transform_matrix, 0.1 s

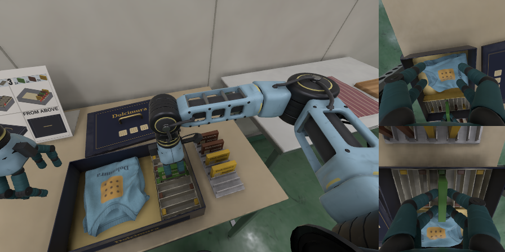R 388 -49 104, 0 0 -100, -100 -1 0, 10, tips 18 -12 131, 19 15 131, -19 14 131, -19 -13 131. L 403 264 191, 0 0 -100, 99 -17 0, 59, tips 18 38 131, 19 -38 131, -19 -38 131, -19 38 131. Base. Head -17 46. Camera 130 -23 554, 66 -21 -72, -30 -95 0
right matrix: 0.005 -1.000 -0.001 0.388 -1.000 -0.005 -0.004 -0.049 0.004 0.001 -1.000 0.104; gripper: 0.010; thumb: 0.018 -0.012 0.131; index: 0.019 0.015 0.131; middle: -0.019 0.014 0.131; ring: -0.019 -0.013 0.131
left matrix: 0.167 0.986 0.004 0.403 0.986 -0.167 -0.003 0.264 -0.002 0.005 -1.000 0.191; gripper: 0.059; thumb: 0.018 0.038 0.131; index: 0.019 -0.038 0.131; middle: -0.019 -0.038 0.131; ring: -0.019 0.038 0.131
base: 0.000 0.000 0.000
head: -0.303 0.805

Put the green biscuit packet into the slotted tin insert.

right matrix: 0.014 -1.000 -0.001 0.389 -1.000 -0.014 -0.004 -0.049 0.004 0.001 -1.000 0.098; gripper: 0.000; thumb: 0.018 -0.001 0.126; index: 0.019 -0.002 0.124; middle: -0.019 -0.002 0.124; ring: -0.019 0.002 0.123
left matrix: 0.167 0.986 0.004 0.403 0.986 -0.167 -0.002 0.264 -0.002 0.005 -1.000 0.191; gripper: 0.060
